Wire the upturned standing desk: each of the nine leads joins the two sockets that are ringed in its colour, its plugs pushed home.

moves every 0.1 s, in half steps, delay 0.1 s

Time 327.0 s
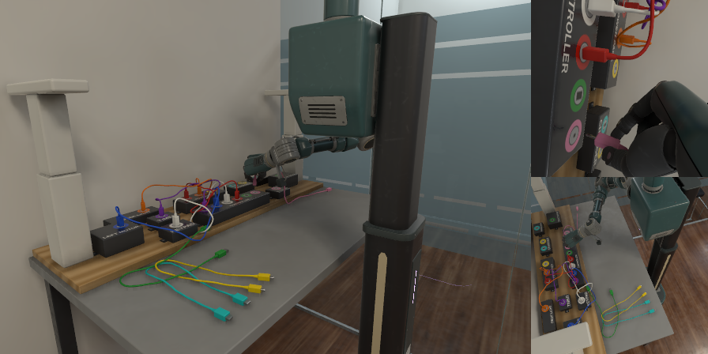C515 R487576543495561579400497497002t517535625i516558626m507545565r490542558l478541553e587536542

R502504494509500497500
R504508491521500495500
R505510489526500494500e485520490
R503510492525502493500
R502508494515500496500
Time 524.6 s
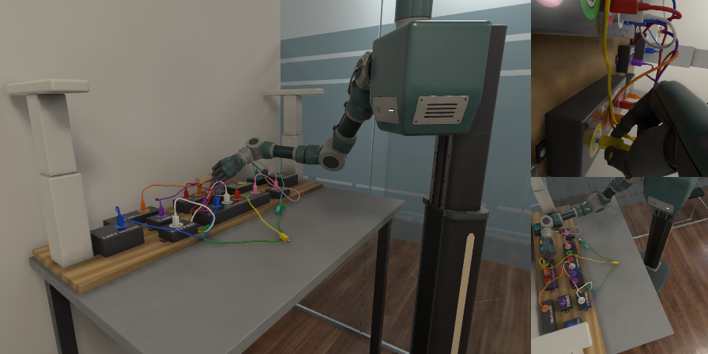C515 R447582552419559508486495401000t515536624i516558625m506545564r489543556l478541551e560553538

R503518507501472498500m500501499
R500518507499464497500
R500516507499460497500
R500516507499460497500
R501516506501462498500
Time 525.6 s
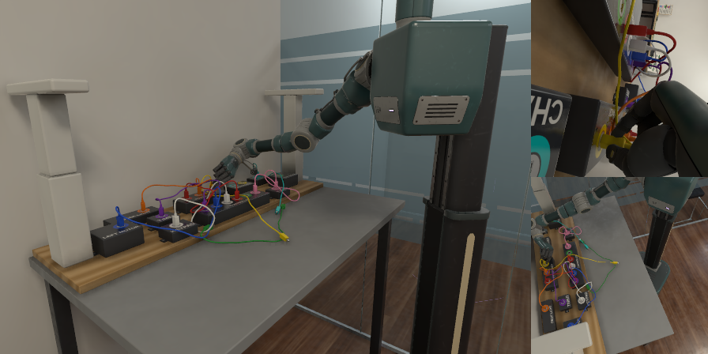C515 R446584554423558474529495404000t514538623i516559626m506545563r489543556l478541551e536537542

R508520496502532497500
R511520495502534497500t506533482l500500499
R508520496502528497500
R507520497502524497500
R507520497502524497500
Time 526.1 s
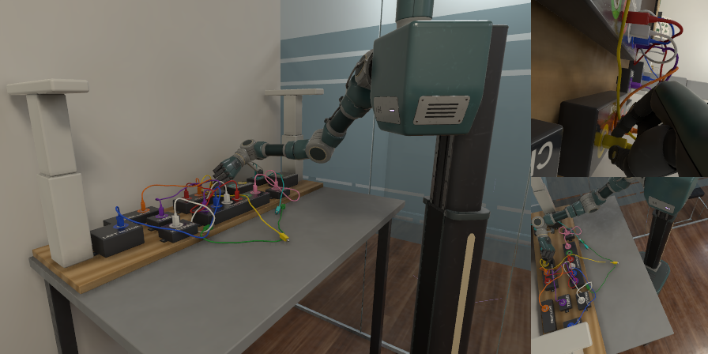C515 R446584553419558491507495400000t511538623i516559626m506545563r489543556l478541551e549547541

R505520496502530497500
R506518495502534497500
R507518497501526498500
hold
R503516502
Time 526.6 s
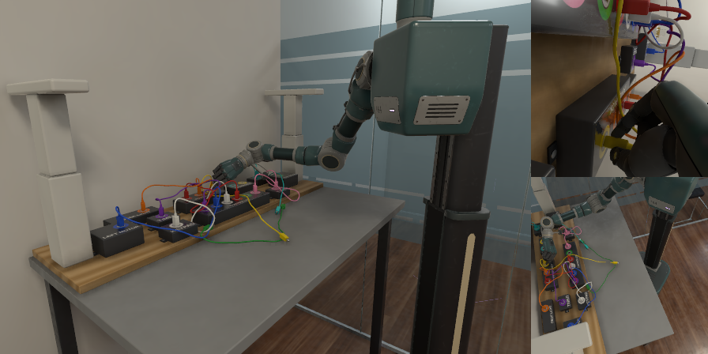C515 R447584553419558509485494401000t509538623i516559625m506545563r489543556l478541551e559553537

R503516502
hold
hold
R504512501t505518493i503480492
R503508499t499500500i500499500
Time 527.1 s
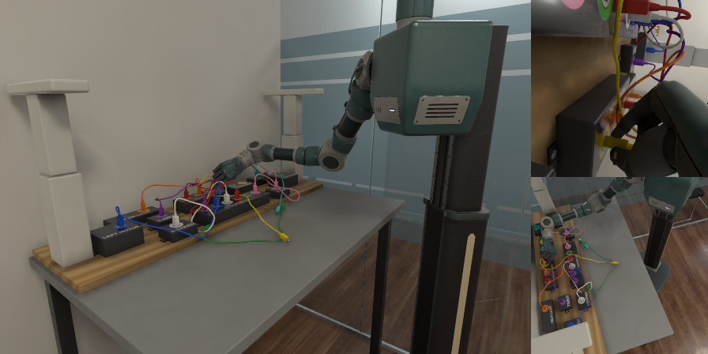C515 R447584552419558509485494401000t509538623i516559625m506545563r489543556l478541551e559554537

R501502498t500499500i500501500
R501494498t501499500i500501500
R507478497t502498500i500501499
R514462497t501498500i500501500
R525434495t503490500i500507499m500498503r500500502l501498502
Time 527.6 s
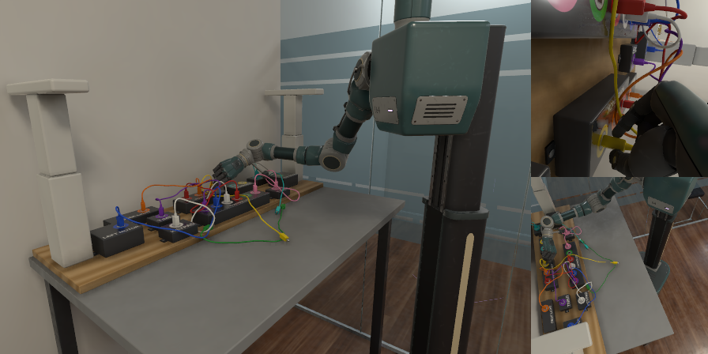C515 R447583553420559510484494401004t509535623i515562626m506545563r489543556l478541551e561554538

R533414494503502499500t504491501m500499504r500498506l501498505
R539414493501506496500t504494501i499504500m500499507r500499505l500499504e544480531
R540428491497510493500t503498501m500500505r500500502l500500506
R538454487496518488500i500499500m500500502r500500502
R535478485497526483500m500500502
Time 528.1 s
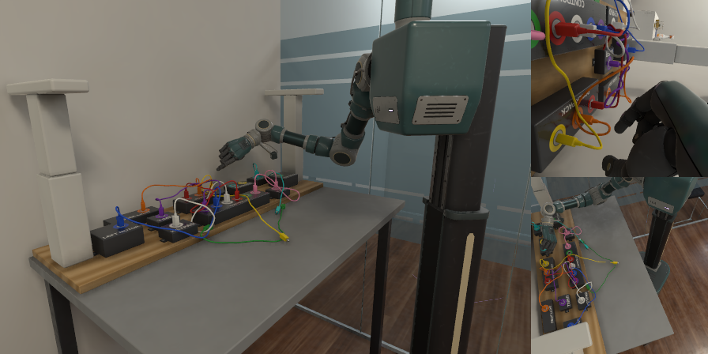C515 R456565551422561513480495402015t513526624i515569626m506544569r490541561l478539556e571550544

R536490484494532481500t501500500m500500502r500500502
R536494484491534482500m500500502r500500502l501500501
R537496485489534480500m500500502
R537496485489534480500m500500502
R536496484488534482500m500500502r500499501
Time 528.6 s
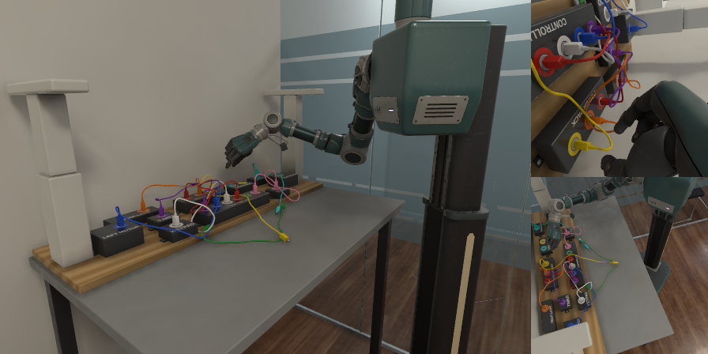C515 R466563548441576528451494413015t515526625i515568625m506543572r490541564l479539560e581549545

R536496484487536481500
R536496484485536483500r500499501
R537496485484534484500
R537498485483534486500
R536498486483534486500
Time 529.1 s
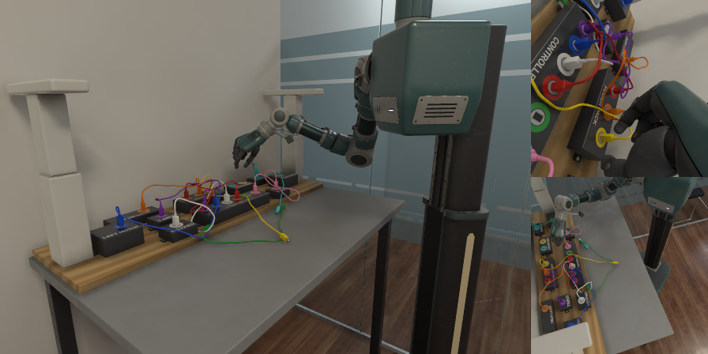C515 R476562544463587532426494433015t515526625i515568625m506543574r490540566l479539560e585551542

R536498486482534487500
R536498486479534488500e507518476
R536498486479534488500e507520473
R536496486480534491500
R536498486480534494500
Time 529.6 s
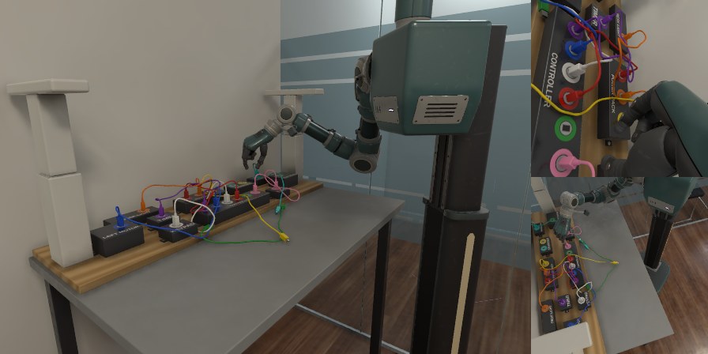C515 R486563540482596524409493460015t515526625i515568625m506543574r490540566l479539560e587555537

R539500486480534494500
R538498487479534495500
R538498487478534497500
R540498489478534497500
R541500487478532497500
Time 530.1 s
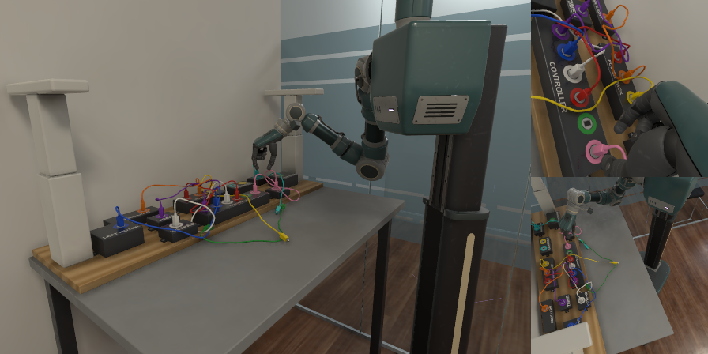C515 R496562537491599508401492491015t515526625i515568625m506543574r490540566l479539560e592560528

R540500489478532500500
R540500489479534502500
R541500487478534504500
R541502487479534505500
R540510489479534505500
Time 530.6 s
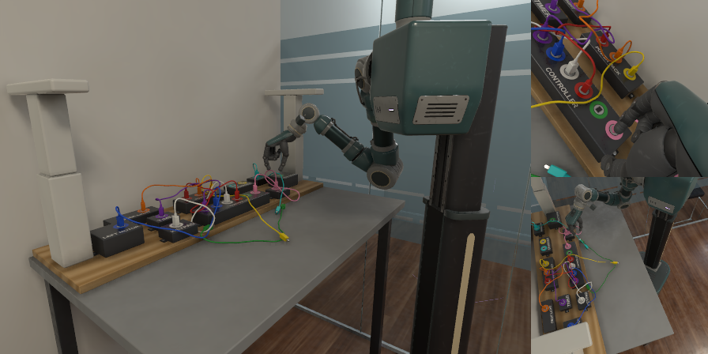C515 R506562534489599490403491522015t515526625i515568625m506543574r490540566l479539560e598564516

R540524489481532506500e563496449
R534554490485526507500e589474467
R525580493491518506500e599460484
R515596496e584454502
R507598497499504502500e563456522
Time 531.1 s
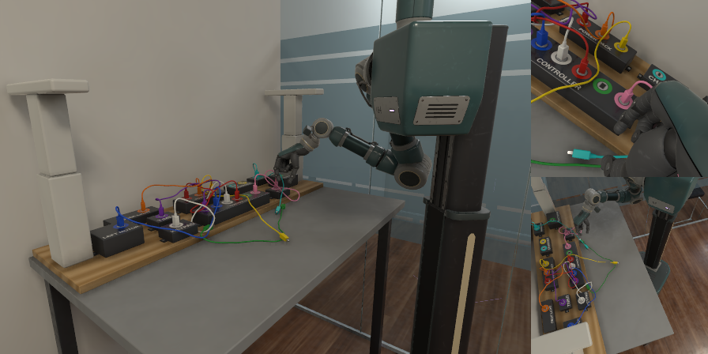C515 R514575531480596480411491545015t515526625i515568625m506543574r490540566l479539560e616561504

R501576498e539464532
R501548498e521474529
R499522497e509486518
R499508497e502496508
Re498500503
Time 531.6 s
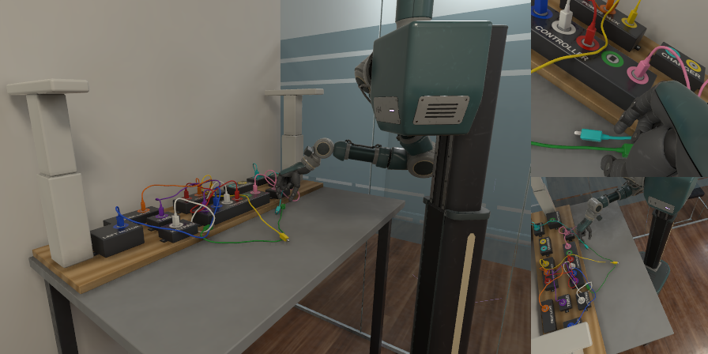C515 R514589531480596479412491546015t515526625i515568625m506543574r490540566l479539560e626553509

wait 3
R498500499
hold
R497500498
hold
R498500499
hold
R496504499494496501500
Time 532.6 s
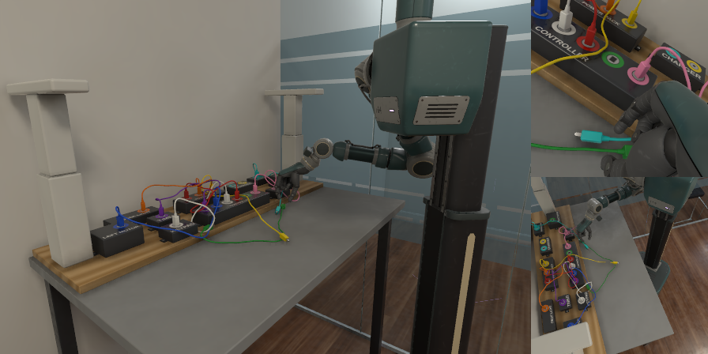C515 R514590531480596479412491546015t515526625i515568625m506543574r490540566l479539560e626554509

R490512498484490506500
R484520499476484510500
R480522501473484511500
R478520500473484511500
R480520498473484511500
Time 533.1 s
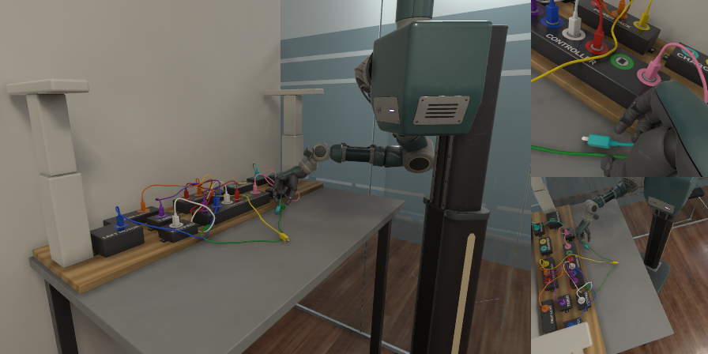C515 R511593531477590464408492539015t515526625i515568625m506543574r490540566l479539560e624551518

R485520497473484511500
R491522499473484511500
R494520501480488508500
R498520499489494505500
R499516497
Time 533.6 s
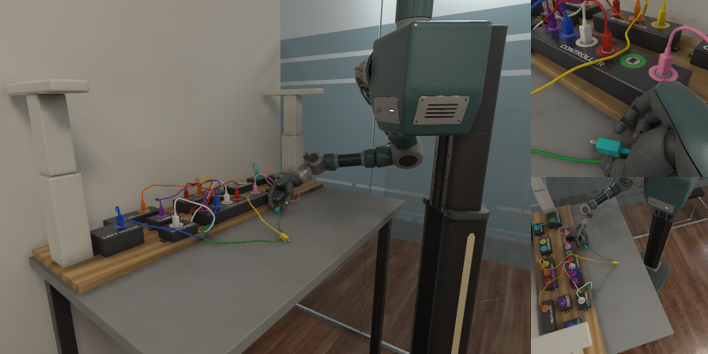C515 R507598530476578443404492528015t515526625i515568625m506543574r490540566l479539560e619550527

hold
R501510498497500498500
hold
Rl500499500
R501490498
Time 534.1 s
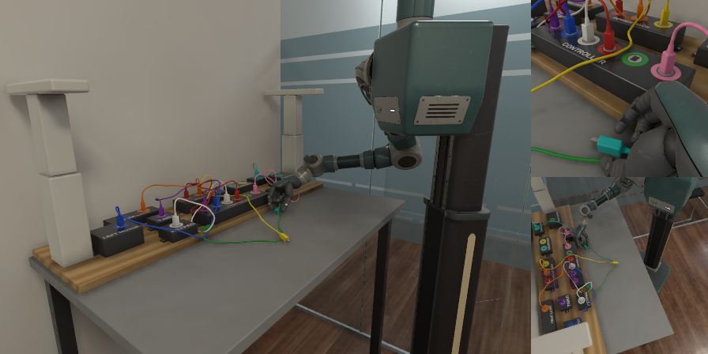C515 R507599530476578442404490526015t515526625i515568625m506543574r490540566l479539559e618550526

R501456498
R498444499
R499464497
R501490496l500501500
hold
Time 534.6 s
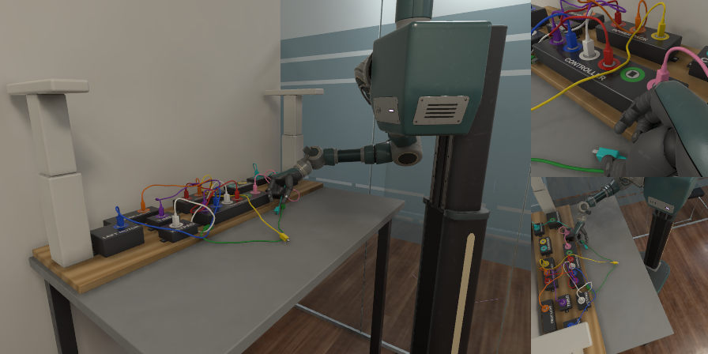C515 R507591530477577441404491526015t515526625i515568625m506543574r490540566l479538559e620548529

hold
R499508497503506495500
R498518496506510487500
R499526494507512486500
R497530493509510487500
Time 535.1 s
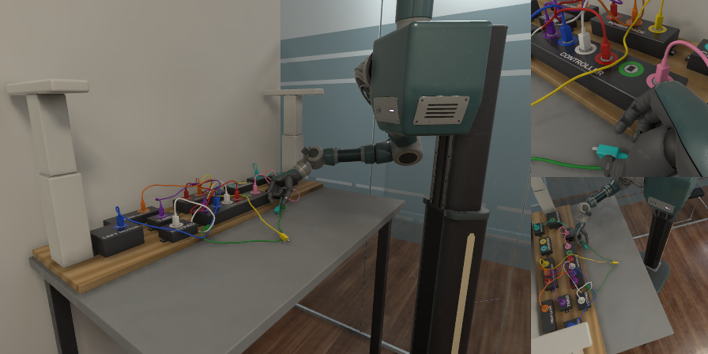C515 R507594530479579443405496530015t515526625i515568625m506543574r490540566l479539559e620547529

R499528494506506492500
R501524496
R501516498501502498500
hold
hold
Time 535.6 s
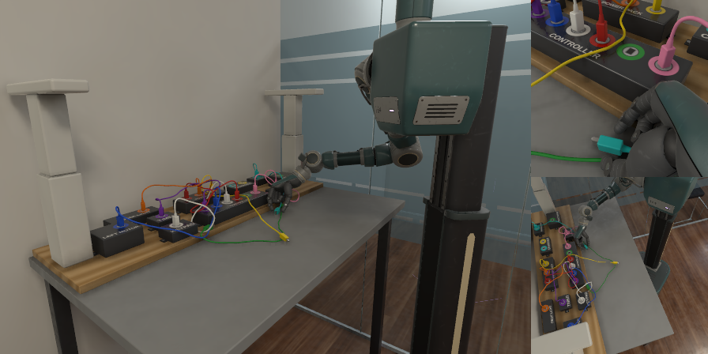C515 R507600530480582447406500535015t515526625i515568625m506543574r490540566l479539559e619549528

hold
R501504498494506501500
R503506499489512505500l500499500
R504508501487516505500
R506512499488516504500r501501501
R506512499490512500500
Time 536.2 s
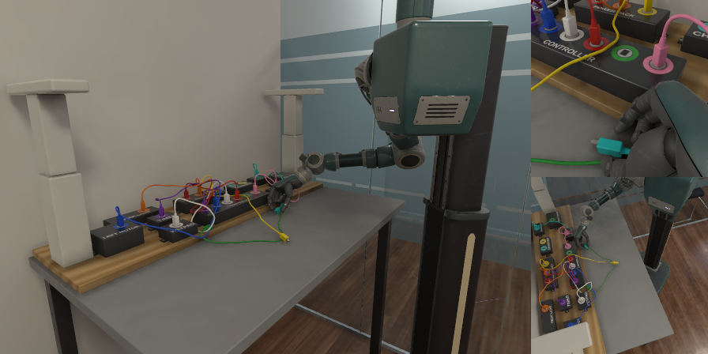C515 R507599530474579445409499541014t515526625i515568625m506543574r489540566l479539559e620550525

Rl501500500
R504514501
hold
R503514499497500498500
R503512499502498494500
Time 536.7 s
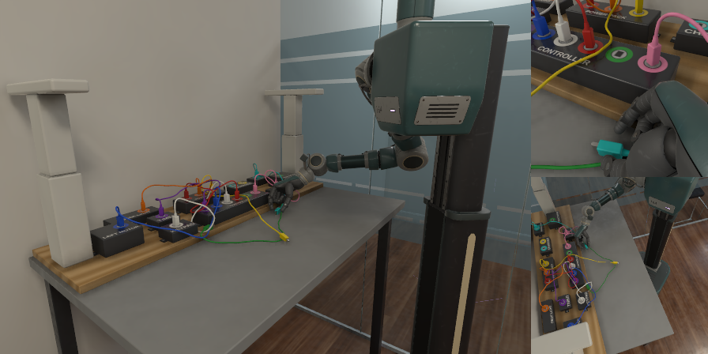C515 R507599530470578444411498545014t515526625i515568625m506543574r490540566l479539560e621551523

R504508498508494491500
R502504497512492489500
R501502496511492491500
R498500496506496495500
hold
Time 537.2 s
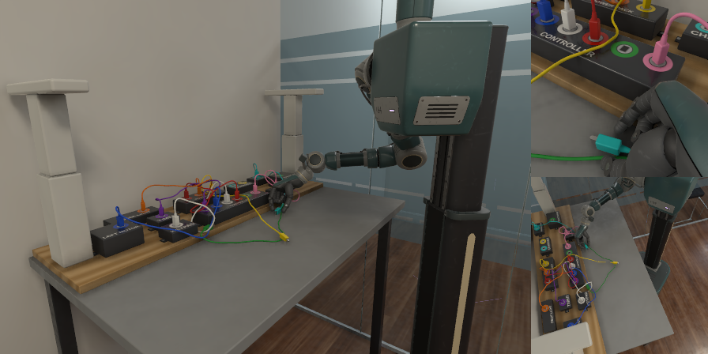C515 R508600530477584451409499541014t515526625i515568625m506543574r491540566l479539560e621550525

R499498497
hold
Rt500504500i499499500r499500500
Rt501506500i500496500
Rt500506500
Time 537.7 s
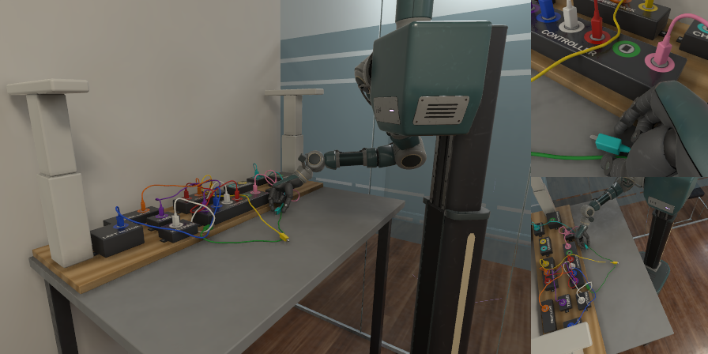C515 R508600530478585451408500540012t515528625i515567625m506543574r490541567l479539560e621550525

Rt500505500i500496500
Rt500505500i500496500
Rt500505500i500496500
Rt500505500i501496500
Rt500506500i500501500
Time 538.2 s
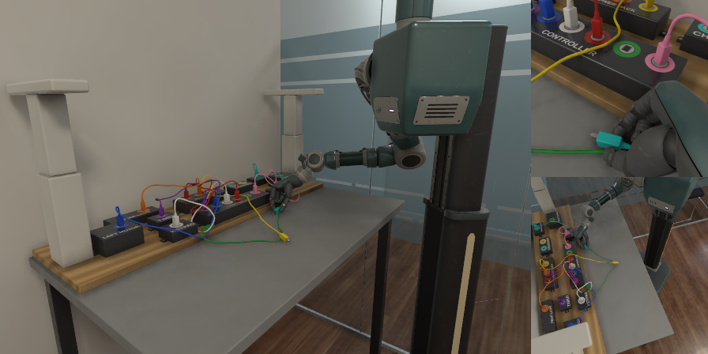C515 R508600529478584451408500540003t515535625i515562625m506543574r490541567l479539560e621550525

Rt500505498i500496499r500500499
Rt501511496i502489497m500500498r500500497l500501498
Rt501515494i503483495m500500497l500500497
Rt501516495i502483495m500500497r500500497l501500497
Ri502484495m500500497r500500497l501501497
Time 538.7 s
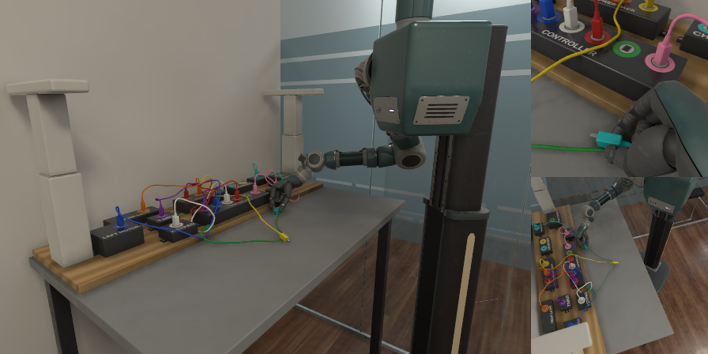C515 R508600529478585451408500540000t515538624i516561626m507544572r490540564l479539557e621550525

R499496497m500500497r500500497l501501497
R501488498m500500497r500500497
R508476498i503484494m500500497r500500497l500500498
R519468501501504498500
R542468502501510498500m500500497r500501497l500501498
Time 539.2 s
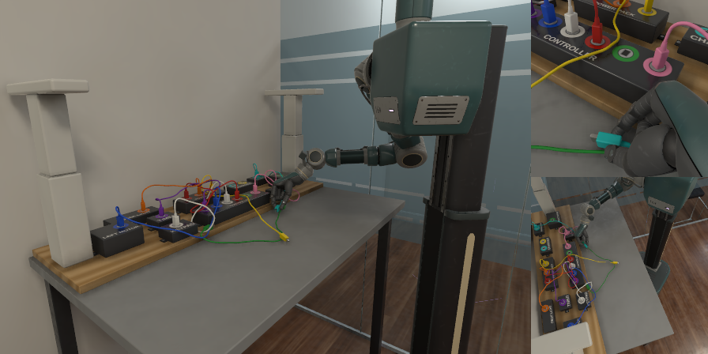C515 R509597529478585451409500540000t515538625i516560626m507544567r490540559l479540553e622549525

R567474502500514500500
R584488505500516500500
R586504506500518500500t502516494m500501498r500501499l500501499
R580520507500518500500
R570528505500514500500
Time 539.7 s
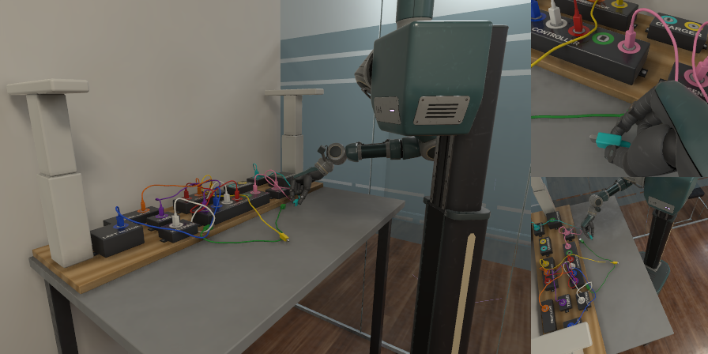C515 R527594531472585455415500553000t515538625i517560626m507544564r490542557l479541551e637541515

R549530503500510500500r499501499
R527526499500506500500
R511520498
R502512497
R498506499
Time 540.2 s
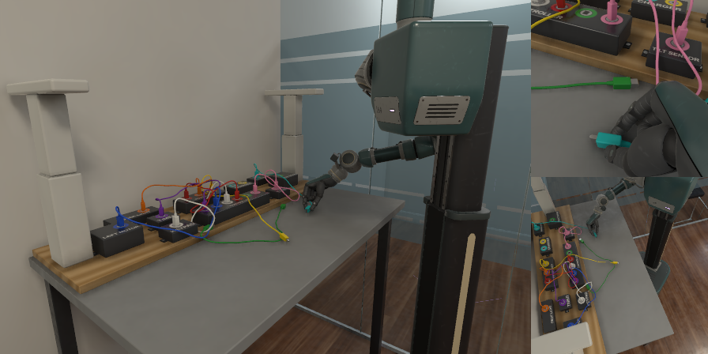C515 R536600532469585457419500558000t515538625i517560626m507545563r490543556l478542551e644536507

hold
hold
hold
R498502496t501508498i501492498
R498502496499500502500t500499500i500499500
R498504499490496508500i500501500e496494519
